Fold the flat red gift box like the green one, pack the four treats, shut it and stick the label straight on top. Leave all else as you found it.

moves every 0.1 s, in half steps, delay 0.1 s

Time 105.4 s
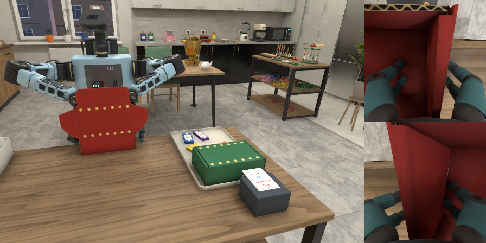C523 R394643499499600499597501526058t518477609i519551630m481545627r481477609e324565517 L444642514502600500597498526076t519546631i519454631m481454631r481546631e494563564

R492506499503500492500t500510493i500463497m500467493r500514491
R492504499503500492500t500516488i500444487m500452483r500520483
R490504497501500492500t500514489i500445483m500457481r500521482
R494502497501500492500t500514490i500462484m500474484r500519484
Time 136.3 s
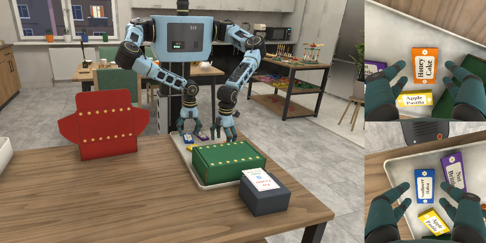C523 R513637520500600500600500510058t519463631i519537631m481537631r481463631e447546514 L551637498500600500556500417074t519545631i519455631m481455631r481545631e589541549

R500532502 L500532502
R498516502
hold
Ri500501500
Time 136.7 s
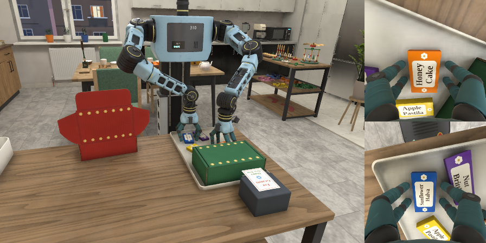C523 R513642520500600500600500510058t519463631i519537631m481537631r481463631e448548515 L551642498500600500556500417074t519545631i519455631m481455631r481545631e587543550

hold
Rt500505500i500495500m500495500r500505500 Lt500495500i500506500m500505500r500495500
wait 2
Rt500505500i500495500m500495500r500505500 Lt500495500i500506500m500506500r500495500
Rt500505500m500495500r500505500 Lt500494500r500494500
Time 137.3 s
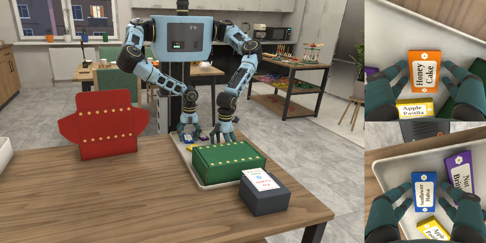C523 R513642520500600500600500510052t519467631i519535631m481535631r481466631e447548515 L551642498500600500556500417067t519542631i519458631m481457631r481542631e587544550

Rt500505500i500495500r500505500 Li500506500m500506500
Rt500505500i500501500m500495500r500505500 Lt500494500m500501500r500495500
Rt500505500i500501500m500495500r500505500 Li500506500r500494500
Rt500506500r500506500 Lt500495500
Rm500499500 Lt500495500i500501500r500495500
Rt500506500r500506500 Lt500495500r500495500
Rr500506499 Lt500495500r500495500
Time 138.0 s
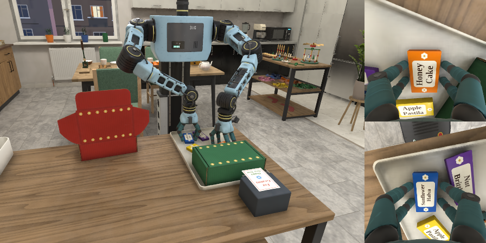C523 R513642520500600500599500510049t519470632i519536631m481534631r481472632e447548515 L551642498500600500556500417061t519537631i519460631m481458631r481538631e587544550

Rt500506499r500506499 Lt500495500r500499500
Rt500507499m500499500r500506499 Lt500497500i500506500m500506500r500495500
Rr500501500 Lt500494499i500512500m500512500r500490499
Rt500501500i500499500 Lt500490499i500516499m500517499r500485498
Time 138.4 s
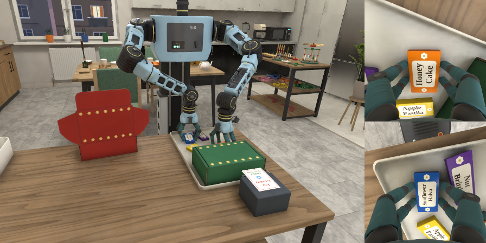C523 R513642520500600500599500510045t519474631i519536631m481534631r481475631e447548515 L551642498500600500556500417057t519535631i519462631m481460631r481536631e587543550

Rt500503499i500493499m500493499r500506498 Li500516499m500515499r500486498
Rt500507498i500488498m500488498r500511497 Lt500491499i500516498m500514498r500487498
R502496502t500509498i500485498m500485498r500515496 L502496502i500516498m500513499
R500458502t500509498i500489499m500485498 L502458502
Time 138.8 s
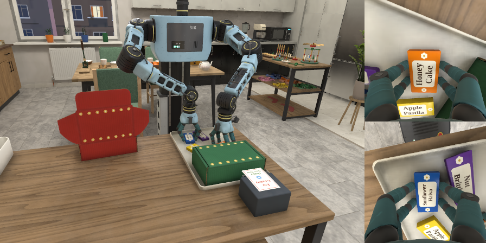C523 R513642520500600500599500510041t519475631i519532630m481533631r481476631e448548515 L551642498500600500556500417052t519532630i519463631m481464631r481532630e587544550

R498412502500498500500e480450485 L501412504e535440499
R492378503500486500500i500489498m500485497e470430482 L502378514500502500500e548418503
R483372504500470500500t500507498e466426483 L504372529500504500500e551416513
R473390504500452502500e461436491 L508390546500508500500
